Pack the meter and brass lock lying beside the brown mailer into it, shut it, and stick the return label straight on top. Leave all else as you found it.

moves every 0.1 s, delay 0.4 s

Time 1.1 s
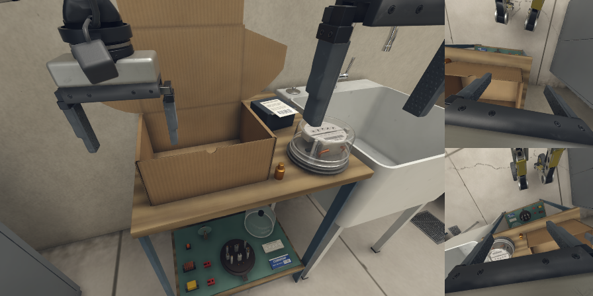C538 R537530293500600500401500483110e603493270 L465552309500600500401500483110e404508273

hold
B500500498
B500500492
B500500484
B500500476
B500500469
L501500500 B500500462
R501500500 B500500454
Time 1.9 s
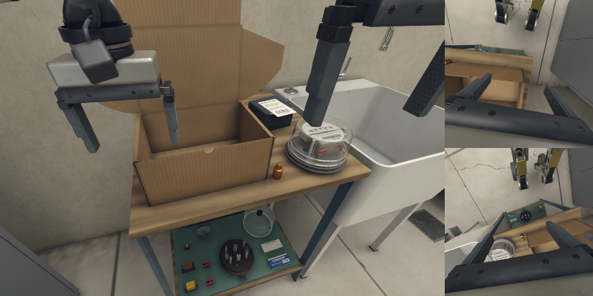C538 R537530293500600500401500483110e603493271 L465552309500600500401500483110e404508272

B500500447
B500500442
B500500437
B500500432
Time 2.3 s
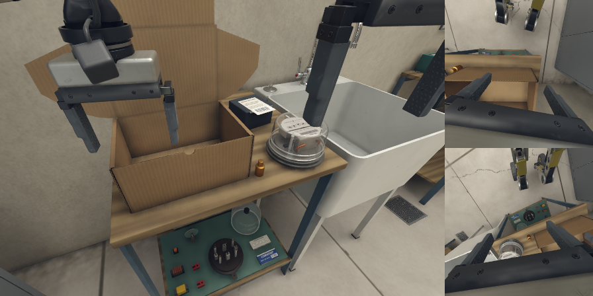C538 R537530293500600500401500483110e602493272 L465552309500600500401500483110e403508271

B500500427
B500500423
R500500499 L501500500 B500500421
B500500419
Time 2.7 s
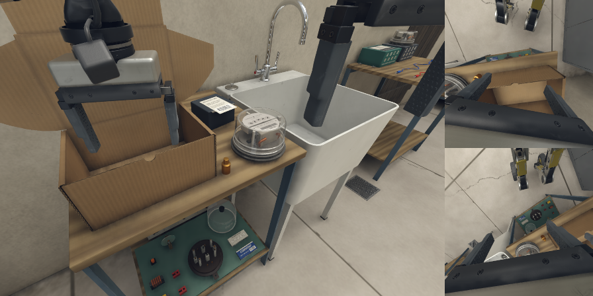C538 R537530293500600500401500483110e602493273 L466552309500600500401500483110e403508270

B500500417
B500500416
B500500417
B500500418
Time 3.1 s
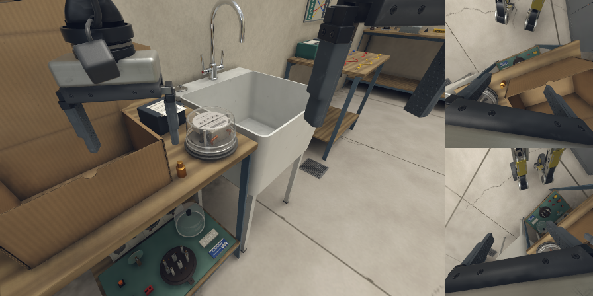C538 R537530292500600500401500483110e601493273 L466552309500600500401500483110e402508270

B500500419
B500500422
B500500425
B500500429
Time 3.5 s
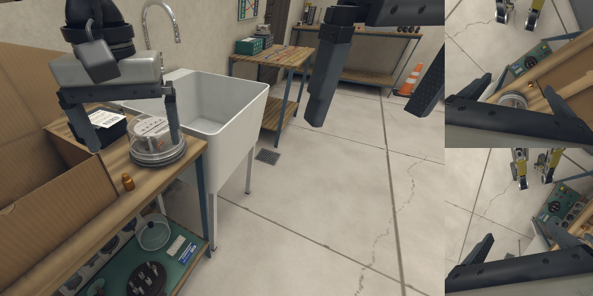C538 R537530292500600500401500483110e601493273 L466552309500600500401500483110e402508270

B500500433
L499500500 B500500439
B500500445
B500500451
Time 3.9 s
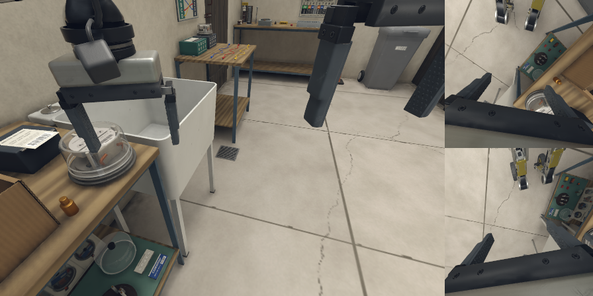C538 R537530292500600500401500483110e602493273 L466552309500600500401500483110e403508270

B500500457
B500500464
B500500471
R499500501 B500500479
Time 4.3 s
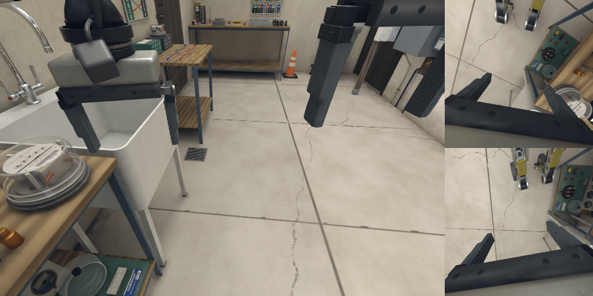C538 R537530292500600500401500483110e602493272 L466552309500600500401500483110e403508271

L499500500 B500500487
B501500495
B509500500
B522500501
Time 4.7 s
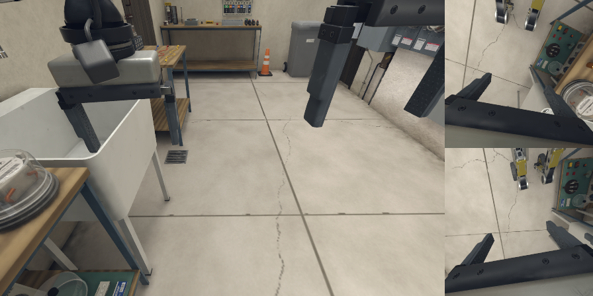C538 R537530292500600500401500483110e603493271 L466552309500600500401500483110e404508272

B538500500
B550500499
B556500500
B555500500
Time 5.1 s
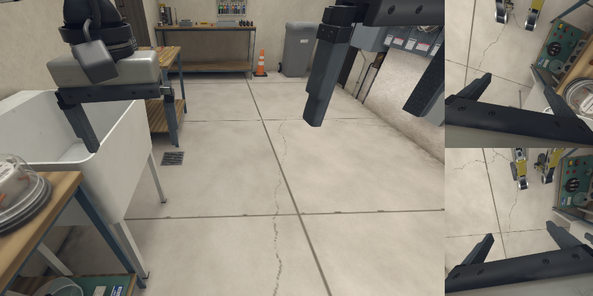C537 R537530293500600500401500483110e603493270 L465552309500600501401500483110e404509272

B550500500
B539500500
B525500500
hold
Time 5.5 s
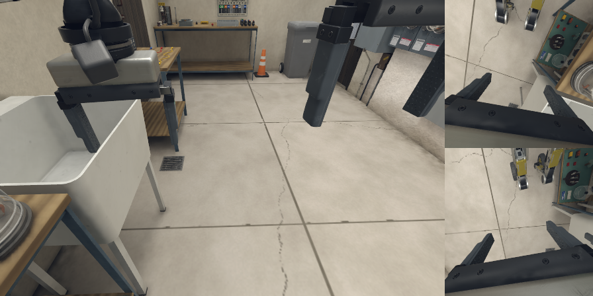C538 R537530293500600500401500483110e604493267 L465552309500600500401500483110e404508269

B500500504
B498500511
B499500520
B500500527
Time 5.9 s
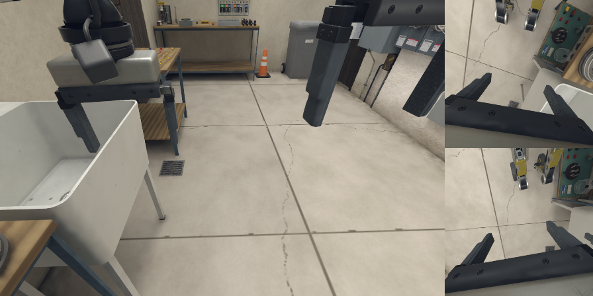C538 R537530293500600500401500483110e603493269 L465552309500600500401500483110e404508272

R499500500 L499500499 B501500535
B501500542
B500500548
B500500554
